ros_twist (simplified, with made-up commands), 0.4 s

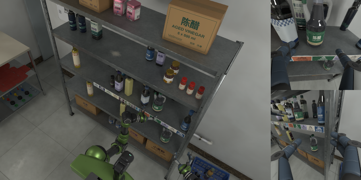R 501 -244 978, 85 52 -8, 52 -85 0, 78, tips 0 -48 145, 12 47 147, -12 47 146. L 645 134 1040, 93 -10 -35, -11 -99 -1, 110, tips 0 64 146, 12 -63 147, -12 -63 146. Base. Camera -338 -241 2442, 59 32 -74, 55 -83 8

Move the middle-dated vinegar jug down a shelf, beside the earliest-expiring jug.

right_twist: {linear: {x: 0.000, y: 0.000, z: 0.000}, angular: {x: 0.00, y: 0.00, z: 0.00}}
right_gripper: {position: 0.079}
right_thumb: {thumb_x: 0.000, thumb_y: 0.000, thumb_z: 0.000}
right_index: {index_x: 0.000, index_y: 0.000, index_z: 0.000}
right_middle: {middle_x: 0.000, middle_y: 0.000, middle_z: 0.000}
left_twist: {linear: {x: 0.014, y: -0.002, z: 0.001}, angular: {x: 0.00, y: 0.00, z: 0.00}}
left_gripper: {position: 0.111}
left_thumb: {thumb_x: 0.000, thumb_y: 0.000, thumb_z: 0.000}
left_index: {index_x: 0.000, index_y: 0.000, index_z: 0.000}
left_middle: {middle_x: 0.000, middle_y: 0.000, middle_z: 0.000}
cmd_vel: {linear: {x: 0.000, y: 0.000}, angular: {z: 0.000}}
